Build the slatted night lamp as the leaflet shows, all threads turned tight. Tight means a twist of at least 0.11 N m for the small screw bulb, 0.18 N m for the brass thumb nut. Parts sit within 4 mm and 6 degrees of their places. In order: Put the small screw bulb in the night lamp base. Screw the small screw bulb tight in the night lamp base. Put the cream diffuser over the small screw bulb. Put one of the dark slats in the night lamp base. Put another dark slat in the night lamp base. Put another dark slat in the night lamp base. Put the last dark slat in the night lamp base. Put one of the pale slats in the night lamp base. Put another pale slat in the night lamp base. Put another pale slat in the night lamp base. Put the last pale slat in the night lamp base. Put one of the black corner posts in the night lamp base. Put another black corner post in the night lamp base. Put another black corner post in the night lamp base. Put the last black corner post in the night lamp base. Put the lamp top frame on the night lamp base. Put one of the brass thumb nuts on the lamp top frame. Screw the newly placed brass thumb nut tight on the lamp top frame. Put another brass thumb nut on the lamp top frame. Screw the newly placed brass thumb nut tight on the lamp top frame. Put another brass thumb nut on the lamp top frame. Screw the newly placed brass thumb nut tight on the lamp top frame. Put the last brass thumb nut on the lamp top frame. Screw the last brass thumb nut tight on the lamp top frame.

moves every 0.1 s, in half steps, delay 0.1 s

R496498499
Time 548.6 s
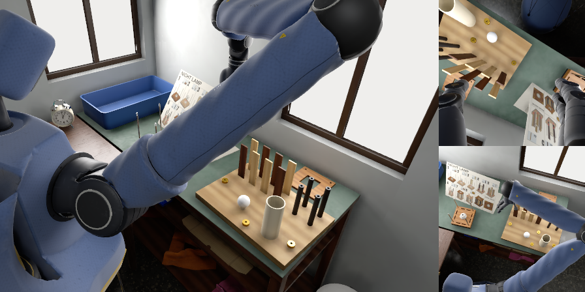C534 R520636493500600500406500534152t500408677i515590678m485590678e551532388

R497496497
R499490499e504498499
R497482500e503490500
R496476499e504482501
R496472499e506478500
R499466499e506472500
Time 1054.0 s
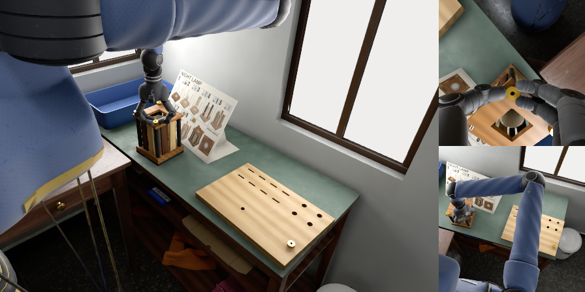C534 R447665526500600500401500511014t500479658i515515660m485517660e532541473

R496500505500596500500e505530491
R496498505500598500500
R496498505500598500500
R496500505500598500500
R498500506500598500500e501526493
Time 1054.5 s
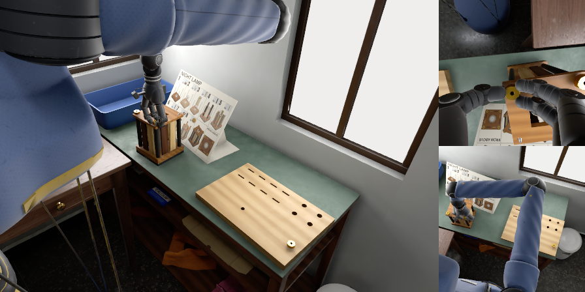C534 R446666526500600500448499586014t500479659i515515660m485517660e533551470

R499498504500594500500e501502498
R497498503500584500500e495464512
R497498503500562500500e494448516
R497498503500530500500
hold
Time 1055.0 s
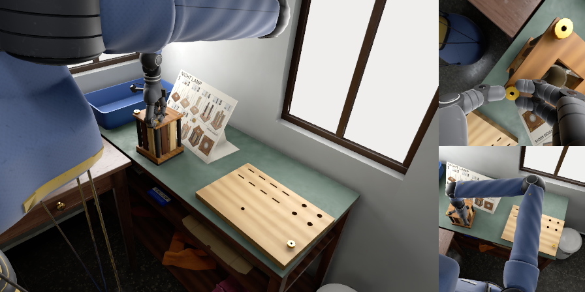C534 R446666526500600501519499598014t500478659i515514659m485516659e533548471

hold
R499496502500496500500t500504498m500499499e500482503
R499494502500490500500t500501500i500499500e494464510
R499496502500464500500t500499500i500501500m500501500e490448515
R497496500500436500500t500498500i500502500m500502500
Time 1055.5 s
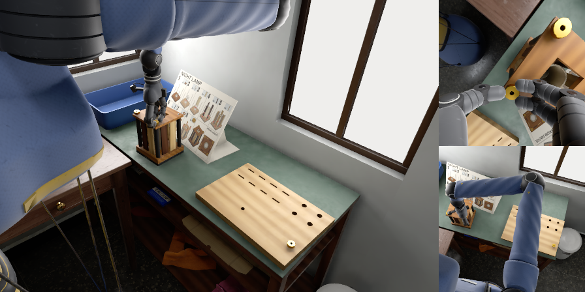C534 R446665526500600501514499599015t500478659i515514660m485516659e532543472

R497496500500416500500t500497500i500504500m500504501e491462511
R497498500500406500500t500496500i500505500m500505500
R497496500500408500500t500496500m500504500e496478505
R496496499500412500500
R497496500500414500500t500501500i500504500m500502501
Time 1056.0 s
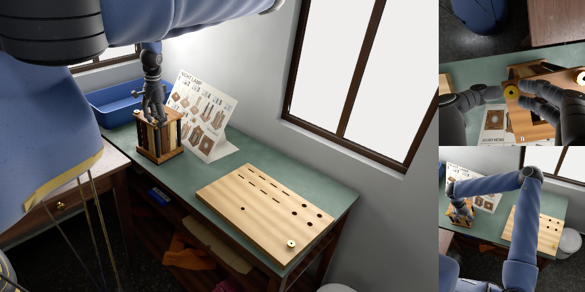C534 R446665526500600500439500579025t500473659i515520660m485521659e530533475

R497498500500410500500t500502500
R497498497501406498500
R498498499501404498500t500501500m500501500e489464509
R497498500500402500500
R497498500500402500500e482458511
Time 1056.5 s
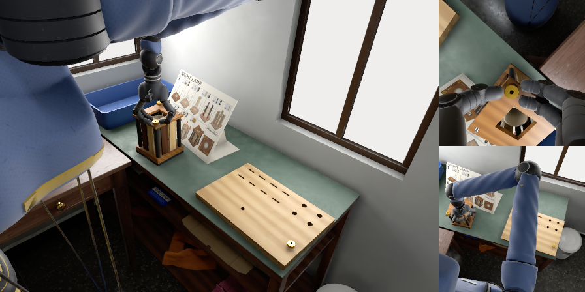C534 R446665526500600500400500504026t500474659i515523660m485523660e527525478

R497498500500402500500
R497496500500402500500
R496498499502400501500e478462510
R498498499503400500500
R497496497501398498500
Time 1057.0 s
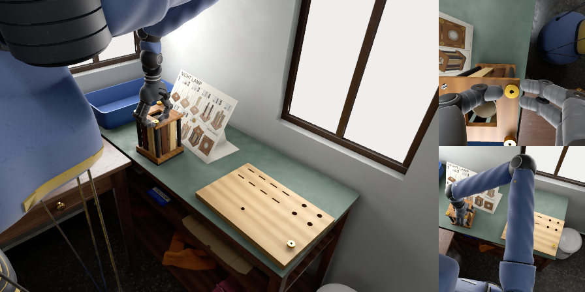C534 R446665526500600501446500416026t500474659i515523660m485523660e519511482

R497496497500398500500e468458512
R497498497500396500500
R497498500500396500500
R498498499500398500500e463462513
R497498500502400501500
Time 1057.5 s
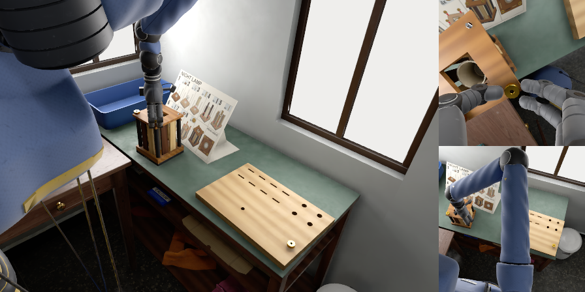C534 R446665526500600500531500405026t500474659i515523660m485523660e512502485

R497496500502400501500e462462510
R497498497500398500500
R498496499501398498500
R497498500500400500500e450468512
R497498500500398500500
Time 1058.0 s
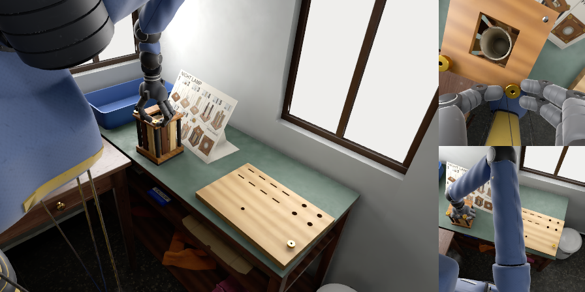C534 R446665526500600500596500472026t500474659i515523660m485523660e500491488

R497498500502400501500
R498498499502402501500e451472508
R498496499500408500500e478488505
R497496497500420500500e527518497
R498498499502446501500e539526494
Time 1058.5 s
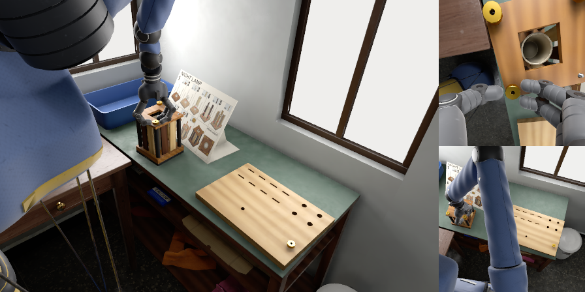C534 R446665526500600500581500558026t500474659i515523660m485523660e487483490

R501500498500478500500
hold
hold
hold
hold
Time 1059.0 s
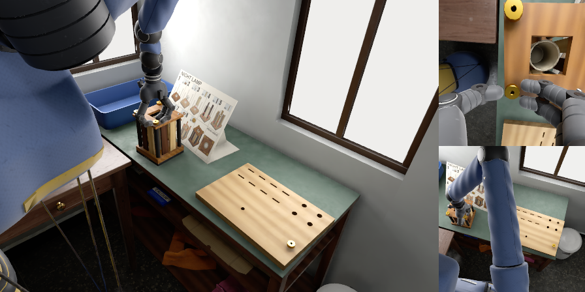C534 R446665526500600500570500571026t500474659i515523660m485523660e492485489

R497500500t500506500i500495500m500495500e517516499
R497502500e525524498
R498502499500502500500i500495500m500495500e530524496
Rt500498500i500495500m500495500e531522495
R497498500501502498500i500495500m500495500e524522497
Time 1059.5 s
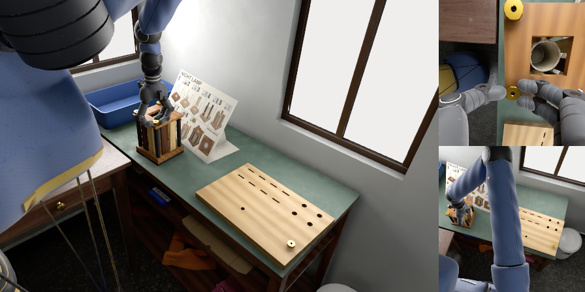C534 R446666526500600500571500571017t500479659i515518660m485519660e496488489

R497498500501508498500i500495500m500500499e531528495
R496498499500532500500i500495500m500501500e566558485
R498498499500560500500t500502499i500499499m500498499e578574480
R500498500500584500500t500504498i500499498m500495498
R497498497500598500500t500506498i500498498m500494498
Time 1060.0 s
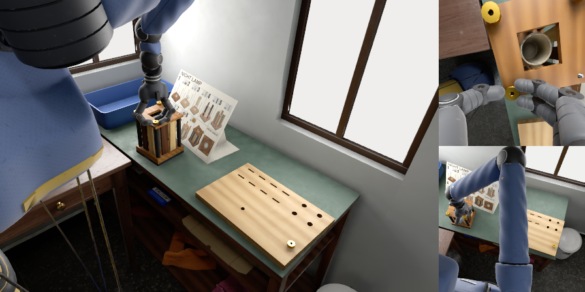C534 R446665526500600500590500544016t500477659i515514660m485517660e509499485

R496498499498600499500t500505498m500496499
R496498499498602499500t500505498i500497499
R497498497500604500500m500496498
R497498497500602500500e530544486
R497498497500600500500i500496498
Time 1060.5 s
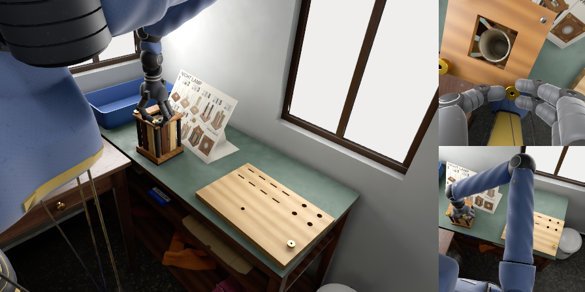C534 R447665526500600500587501451014t500479659i515514660m485516660e520513481

R494498498500598500500
R494498498500598500500
R494498498497596500500e516540490
R493498499499598502500
R493498499500598500500
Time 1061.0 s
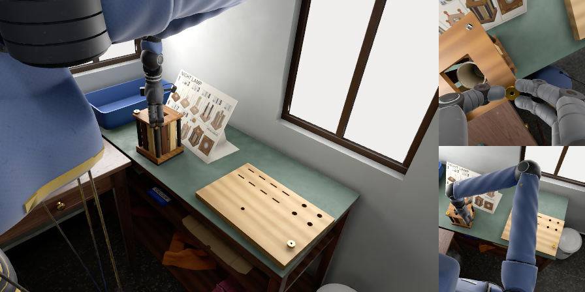C534 R447666526500600500512500401014t500479659i515514660m485516660e526524478

R494498500500596500500e509540492
R494498500500594500500
R494500500500588500500e503524497
R493498502500586500500i500497499m500495498e501518498
R493498502500588500500
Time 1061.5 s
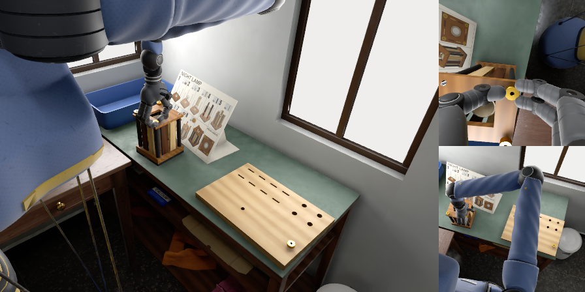C534 R447666526500600500431500428014t500479659i515514660m485516660e530533475

R493498502500594500500e507534492
R495498503499596502500
R495498503500596500500e509534489
R495498503500598500500
R495498503500598500500
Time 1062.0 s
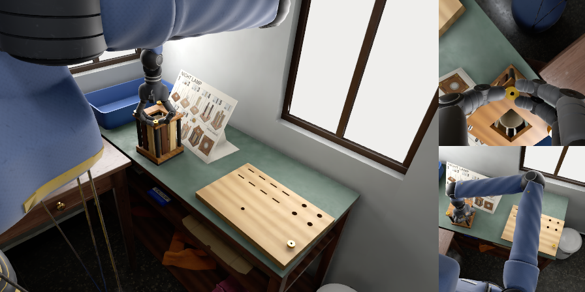C534 R446666526500600500400500508014t500479659i515514660m485516661e532541473

R496498505500598500500e505532491
R496498505500596500500
R497498503500596500500
R497498503500598500500e501528493
R497498503498600499500
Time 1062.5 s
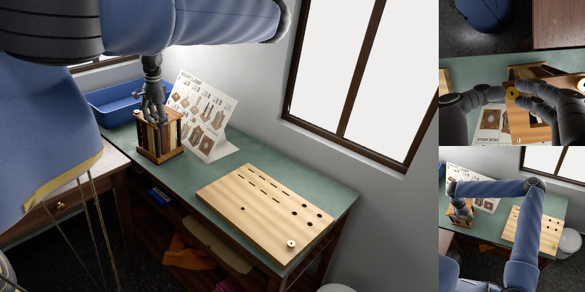C534 R446666526499600501447499585014t500478659i515514660m485515660e533551470

R497498503498596499500e498510499
R497498503500584500500e498470509
R499498502500566500500e495448515
R499498502500534500500e497464510
hold
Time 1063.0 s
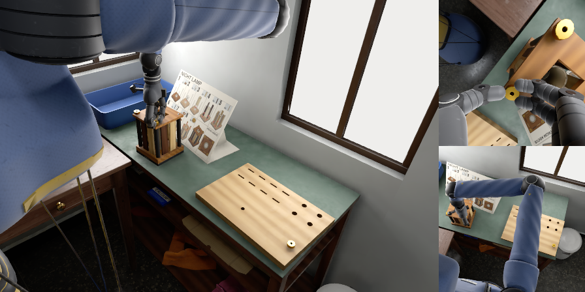C534 R446666526500600500519500598014t500478659i515513660m485516661e532546472

hold
R498498499
hold
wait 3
R498496499500498500500t500503499i500499499m500497498e497492503
R500494500500492500500t500501500i500499500m500499500e496470507
